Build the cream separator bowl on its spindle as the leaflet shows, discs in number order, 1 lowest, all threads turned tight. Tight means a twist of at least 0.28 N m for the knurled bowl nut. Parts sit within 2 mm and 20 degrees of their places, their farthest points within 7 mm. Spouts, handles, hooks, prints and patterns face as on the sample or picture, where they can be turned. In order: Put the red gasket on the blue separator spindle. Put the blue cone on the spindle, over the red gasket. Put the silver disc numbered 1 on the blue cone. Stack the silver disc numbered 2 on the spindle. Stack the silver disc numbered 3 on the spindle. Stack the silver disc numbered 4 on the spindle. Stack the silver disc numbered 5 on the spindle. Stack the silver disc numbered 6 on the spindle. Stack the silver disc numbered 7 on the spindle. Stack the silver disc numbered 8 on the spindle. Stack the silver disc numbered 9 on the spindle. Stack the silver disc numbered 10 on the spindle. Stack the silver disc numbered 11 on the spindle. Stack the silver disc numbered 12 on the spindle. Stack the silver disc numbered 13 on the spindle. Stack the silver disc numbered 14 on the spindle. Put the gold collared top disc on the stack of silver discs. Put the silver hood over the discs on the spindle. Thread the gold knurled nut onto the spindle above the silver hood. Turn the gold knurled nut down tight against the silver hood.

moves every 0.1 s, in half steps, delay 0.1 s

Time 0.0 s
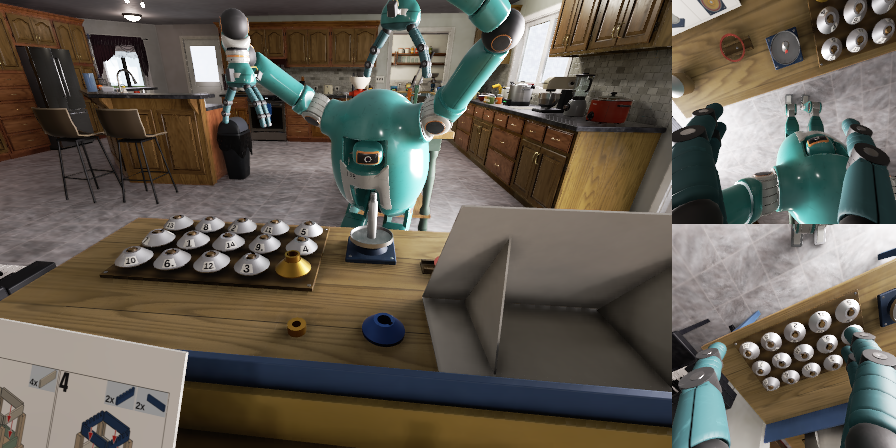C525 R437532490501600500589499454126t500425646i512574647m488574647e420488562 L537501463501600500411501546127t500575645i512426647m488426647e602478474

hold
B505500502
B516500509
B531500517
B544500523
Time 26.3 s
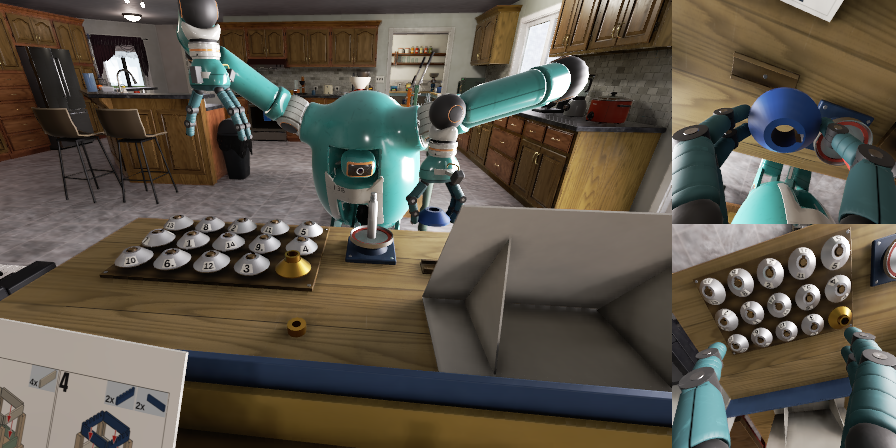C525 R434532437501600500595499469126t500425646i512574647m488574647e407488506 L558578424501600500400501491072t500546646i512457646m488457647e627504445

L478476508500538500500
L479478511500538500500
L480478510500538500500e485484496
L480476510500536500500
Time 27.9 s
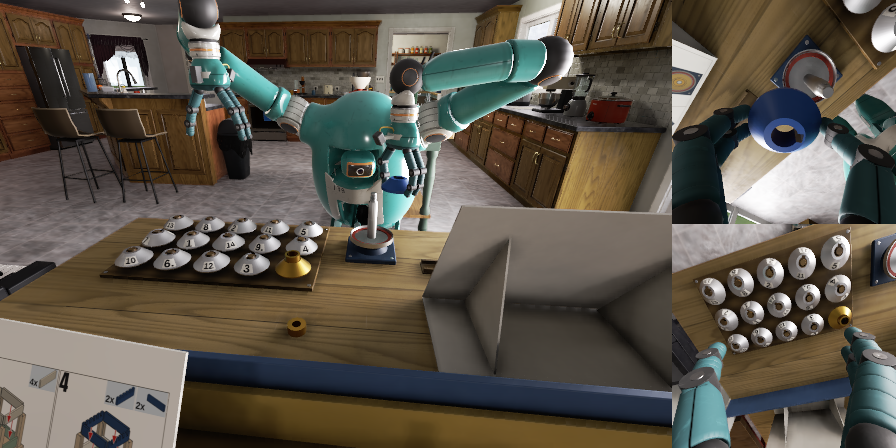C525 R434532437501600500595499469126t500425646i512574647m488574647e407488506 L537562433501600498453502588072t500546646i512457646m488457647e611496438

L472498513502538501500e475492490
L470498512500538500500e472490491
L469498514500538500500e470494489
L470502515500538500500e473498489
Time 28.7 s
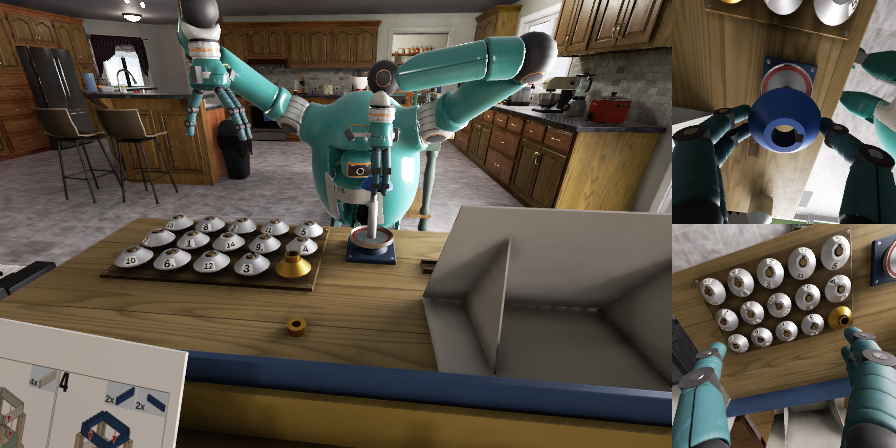C525 R434532437501600500595499469126t500425646i512574647m488574647e407488506 L525565438500600498502502600072t500546646i512457646m488457647e600495433

L499506502500502500500
hold
hold
L499508502
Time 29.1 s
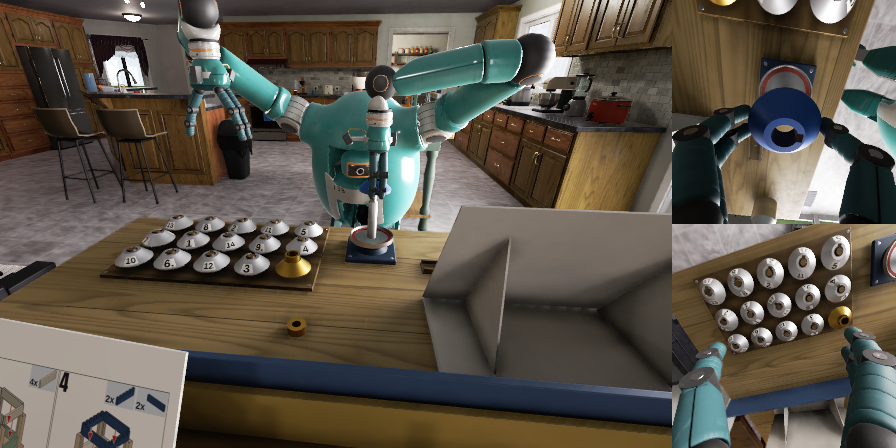C525 R434532437501600500595499469126t500425646i512574647m488574647e407488506 L525566438500600498503502600072t500546646i512457646m488457647e599495433

L497516500
L498526499
L500530500
L500520500
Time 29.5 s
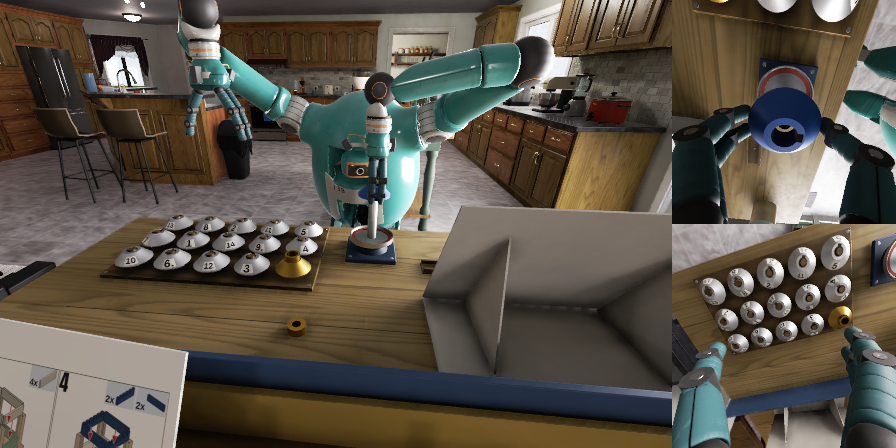C525 R434532437501600500595499469126t500425646i512574647m488574647e407488506 L525571438500600499503501600072t500546646i512457646m488457647e598497431

hold
hold
hold
L500508500
L500516500
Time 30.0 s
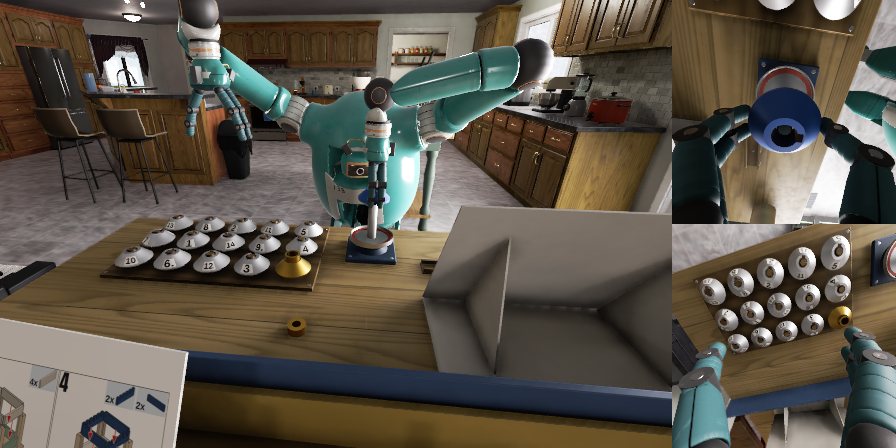C525 R434532437501600500595499469126t500425646i512574647m488574647e407488506 L525573438500600498503502600072t500546646i512457646m488457647e598498431

L500520500
L500518500
L499518502e494500498
L499520502
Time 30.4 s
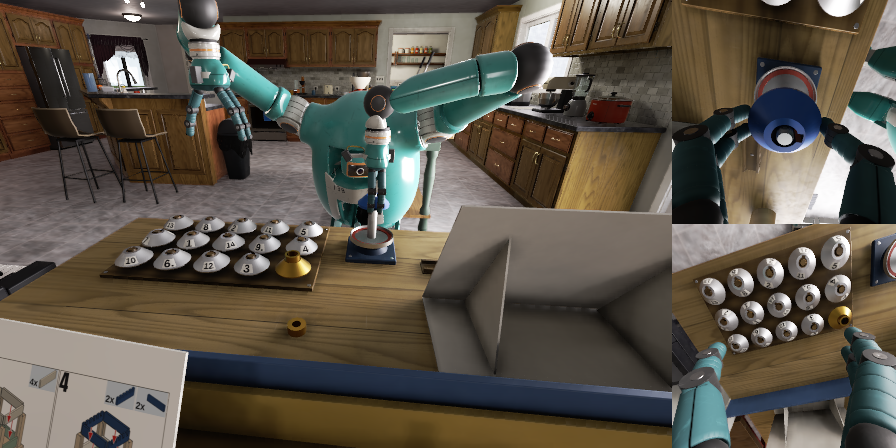C525 R434532437501600500595499469126t500425646i512574647m488574647e407488506 L525577439500600499503501600072t500546646i512457646m488457647e597499430

L500526500
L500538500
L500544500
L500546500t500489499i500509499m500509499
